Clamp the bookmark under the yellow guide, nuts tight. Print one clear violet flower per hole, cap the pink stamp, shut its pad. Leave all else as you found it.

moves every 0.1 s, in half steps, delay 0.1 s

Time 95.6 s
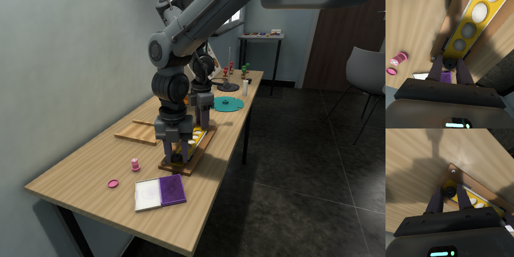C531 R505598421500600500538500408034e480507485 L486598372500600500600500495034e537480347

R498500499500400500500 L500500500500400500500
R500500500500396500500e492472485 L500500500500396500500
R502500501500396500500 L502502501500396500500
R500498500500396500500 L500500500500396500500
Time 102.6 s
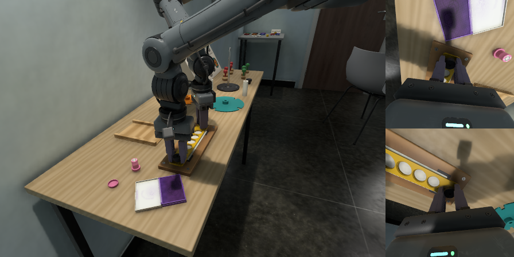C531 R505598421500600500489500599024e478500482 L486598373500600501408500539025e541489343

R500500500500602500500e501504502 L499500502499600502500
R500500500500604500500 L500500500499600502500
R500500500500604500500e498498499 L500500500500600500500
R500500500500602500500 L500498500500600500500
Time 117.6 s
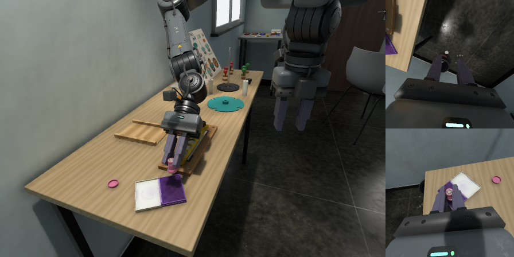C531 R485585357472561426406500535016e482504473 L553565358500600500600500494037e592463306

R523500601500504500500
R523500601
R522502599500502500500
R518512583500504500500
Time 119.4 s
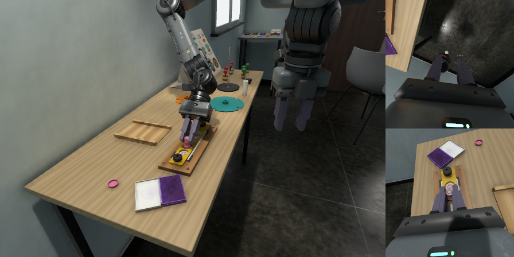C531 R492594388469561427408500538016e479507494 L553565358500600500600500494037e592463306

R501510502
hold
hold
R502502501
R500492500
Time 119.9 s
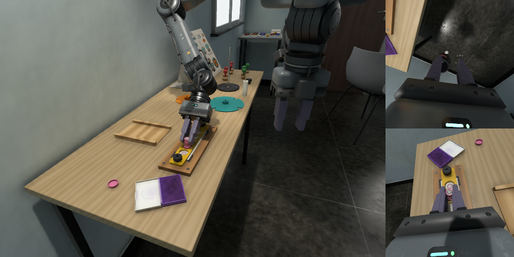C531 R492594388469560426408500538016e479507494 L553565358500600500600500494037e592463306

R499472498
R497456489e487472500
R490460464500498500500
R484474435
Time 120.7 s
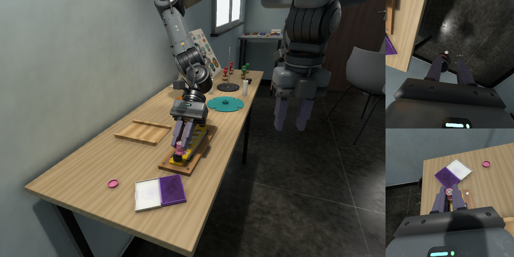C531 R486585364472561426406499535016e480504478 L553565358500600500600500494037e592463306

R481506411500498500500
R484516424500496500500
R491534455
R496548484500500500500
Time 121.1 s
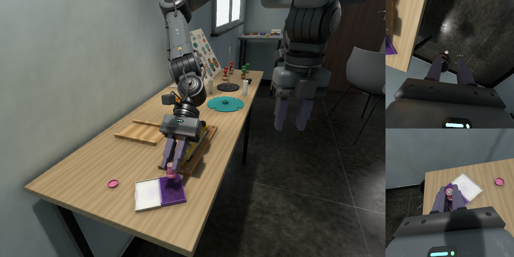C531 R483589347473561425406500533016e487507465 L553565358500600500600500494037e592463306

R501544502
R501528504
R501518504
hold
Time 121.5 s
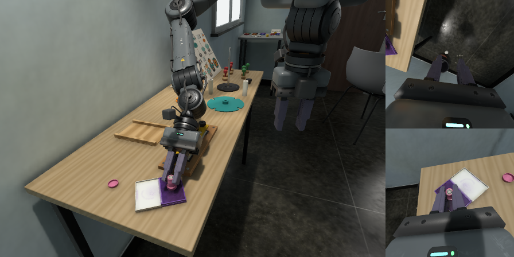C531 R483595347473560425406500534016e490511463 L553565358500600500600500494037e592463306

R501502502
R500490500
R499462502
R501442509
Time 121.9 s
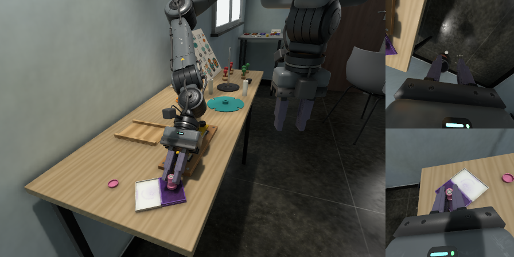C531 R483594347473561425406500534016e490511463 L553565358500600500600500494037e592463306

R507454538
R517476568500502500500e463476558
R522492591
R525498597500502500500
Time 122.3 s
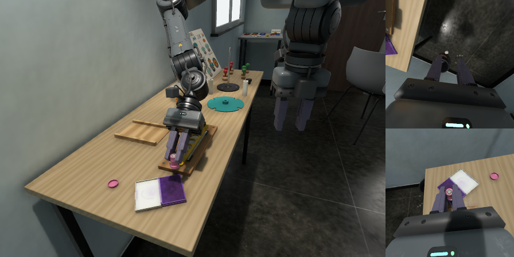C531 R486585358472561426406499535016e482505472 L553565358500600500600500494037e592463306

R525500597500502500500
R525502596500504500500
R525502597
R524504593500502500500
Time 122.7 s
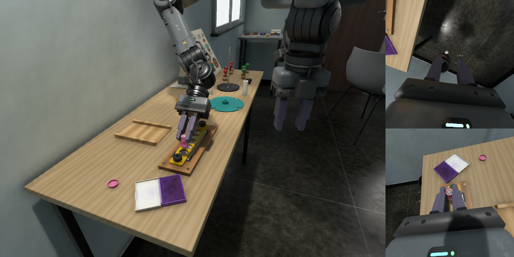C531 R491585380470561426407499537016e477503488 L553565358500600500600500494037e592463306

R519512575e503510557
R514522550500502500500e511526545
R507526525e512526522
R502522507
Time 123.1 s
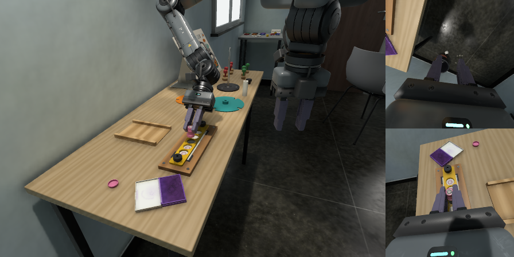C531 R495589395470561427408500538016e478506502 L553565358500600500600500494037e592463306

R499512498
R499504498
hold
hold
R500506500
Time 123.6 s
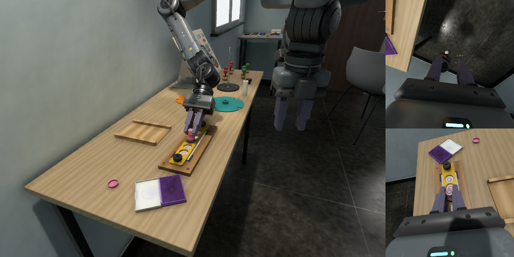C531 R495590395469561427408499538016e479507502 L553565358500600500600500494037e592463306

R500514500
R502516501
R502514501
R499512502
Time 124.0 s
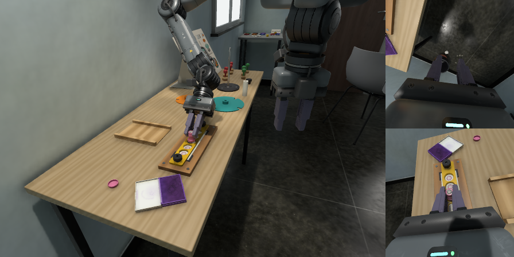C531 R495593395470561427407499538016e480509501 L553565358500600500600500494037e592463306

R499510504
R501510504
hold
hold
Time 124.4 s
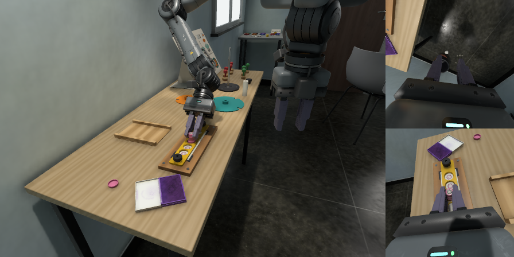C531 R495594395470560426408500538016e480509501 L553565358500600500600500494037e592463306

R499502502
R500494500
R499474498
R497456491
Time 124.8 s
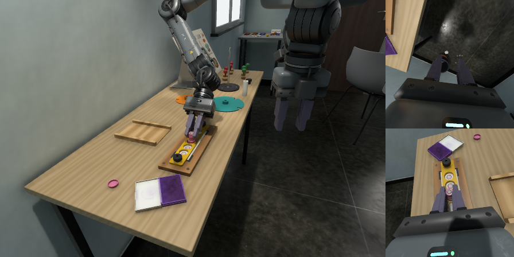C531 R495591395470561427407499538016e479508502 L553565358500600500600500494037e592463306

R489460467
R485474441500498500500
R481486419
R478494408500496500500
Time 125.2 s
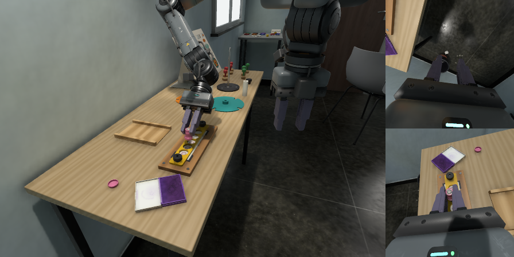C531 R492585383470561426407499537016e478505495 L553565358500600500600500494037e592463306

R477500405e510504426
R475500404500498500500e513500424
R475498404500498500500
R476500407500498500500
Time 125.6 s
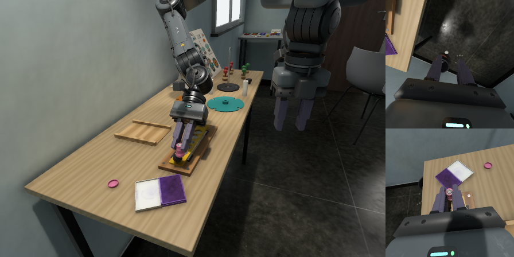C531 R487585364472561426406499535016e480506482 L553565358500600500600500494037e592463306

R481508419500498500500
R484520435500498500500
R490536464
R497546489
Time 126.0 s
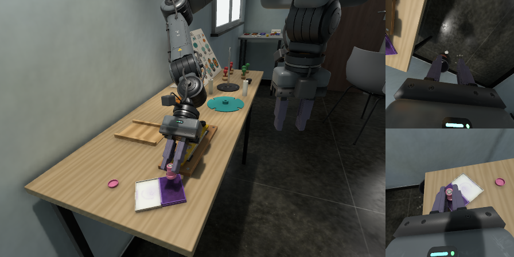C531 R483589347473561425406500534016e488510465 L553565358500600500600500494037e592463306

R501540502
R503528505
R499516504
R501508504
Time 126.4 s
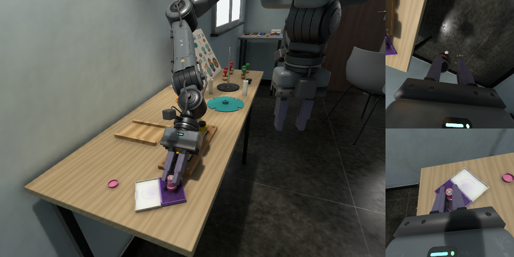C531 R483595347473560425406500534016e490513464 L553565358500600500600500494037e592463306

R501502502
R499490502
R499466502
R500446506
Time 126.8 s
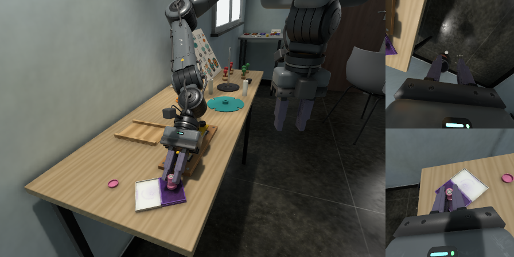C531 R483592348473561425406499534016e489511465 L553565358500600500600500494037e592463306

R507452531
R517472562
R522490584500502500500
R526498592
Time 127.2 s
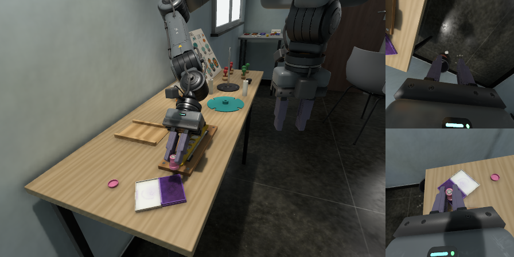C531 R485585357472561425406499534016e483507473 L553565358500600500600500494037e592463306

R526500592498502499500
R526502592
R526502594500502500500e488490567
R526502594e491488564
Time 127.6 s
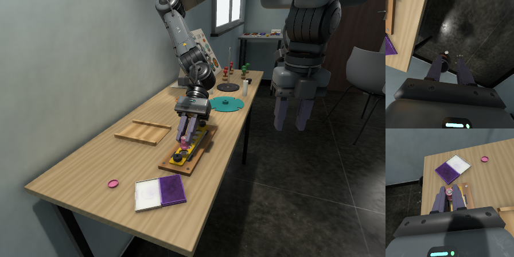C531 R492585381471560426407500536016e478505493 L553565358500600500600500494037e592463306

R524502593500502500500
R523502589500502500500
R519512568500502500500e510514555
R514524544500502500500e518528543
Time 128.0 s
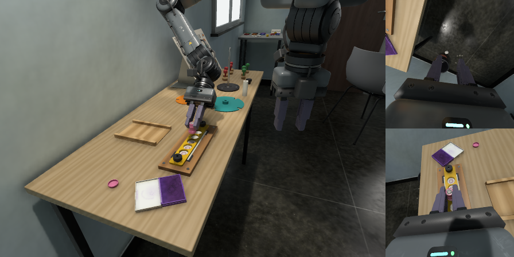C531 R497585398470561426407500537016e478504504 L553565358500600500600500494037e592463306

R508526521e516526522
R500522506
R498512499
hold
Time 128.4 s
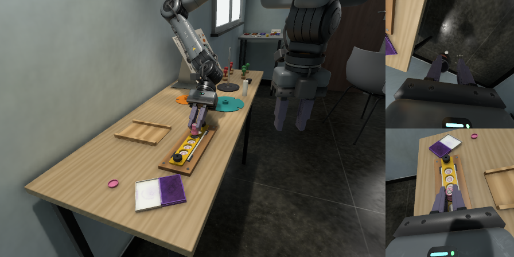C531 R498590402470561426407500538016e481509510 L553565358500600500600500494037e592463306

hold
R500506500
R500514500
R500516500
R502514501
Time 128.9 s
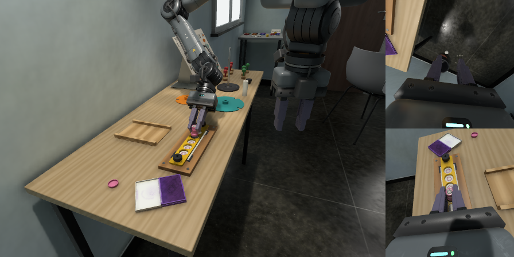C531 R498592402470561426407500538016e481510509 L553565358500600500600500494037e592463306

R501512502
R501510502
R501508502
hold
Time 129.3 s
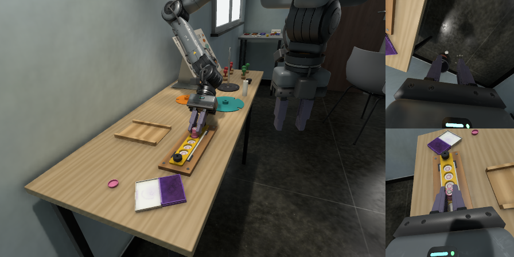C531 R498594402470560426407500538016e482511509 L553565358500600500600500494037e592463306

hold
R500502500
R501492498
R499470496
R496452486
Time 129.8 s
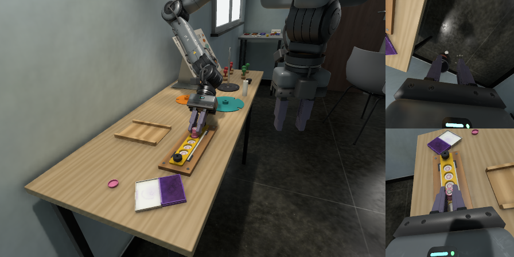C531 R498592402470561426407500538016e481509509 L553565358500600500600500494037e592463306

R485460460
R479476427500498500500
R476490407
R474498400500498500500
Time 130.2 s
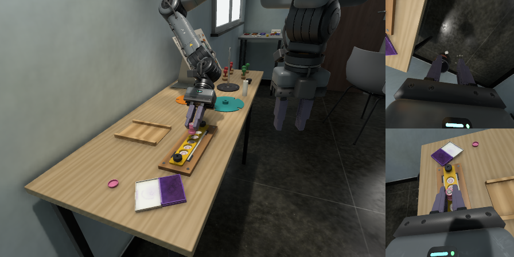C531 R495585391470560426407500537016e479508501 L553565358500600500600500494037e592463306

R472500399500496500500e504502420
R472498399e507500416
R473498398500498500500
R474500400500498500500
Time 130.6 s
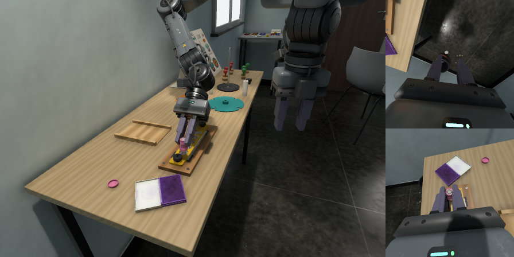C531 R489585371472560426407500535016e480508487 L553565358500600500600500494037e592463306

R474504406500498500500
R477512418
R486532450500498500500
R495550482
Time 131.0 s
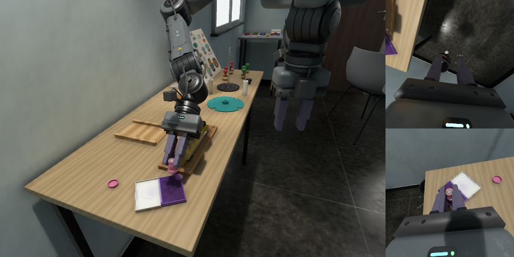C531 R483586350473560425406500534016e486510470 L553565358500600500600500494037e592463306

R500546500
R503532505502500501500
R501518502
R499510502
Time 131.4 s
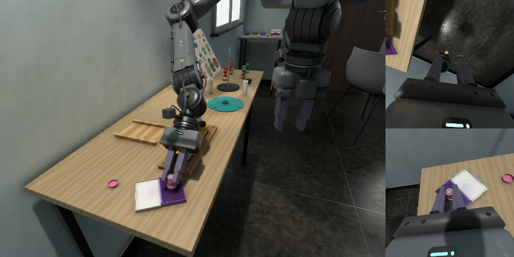C531 R483595347473561425406500534016e491514465 L553565358500600500600500494037e592463306

R499500502
R499488502
R501460504500500500500
R502440513
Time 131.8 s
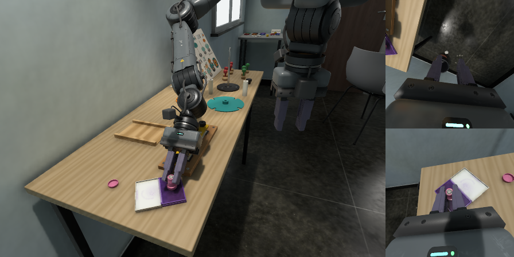C531 R483594347473561425406500534016e490514466 L553565358500600500600500494037e592463306

R510454543
R521478573500502500500
R528496594
R530500601500502500500
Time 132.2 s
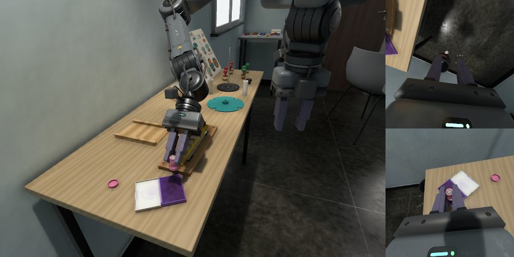C531 R485585356472561426406499534016e483509476 L553565358500600500600500494037e592463306

R528500601
R530502601500502500500
R530502601
R530502601500502500500
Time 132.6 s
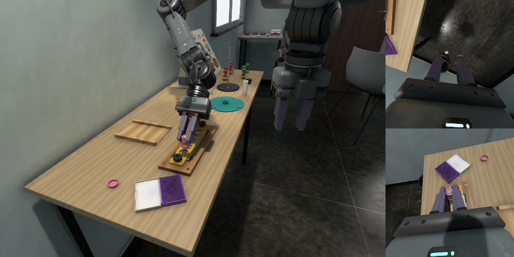C531 R492585379471561426407499536016e479508494 L553565358500600500600500494037e592463306

R530502601e501492571
R529504597498502499500
R522512578e519514567
R516522557500502500500e523524553
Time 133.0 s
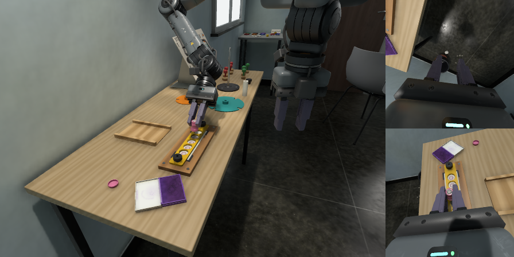C531 R499585404471561426407500537016e481507514 L553565358500600500600500494037e592463306

R508524528e518522524
R502522507e508514502
R498514499
hold
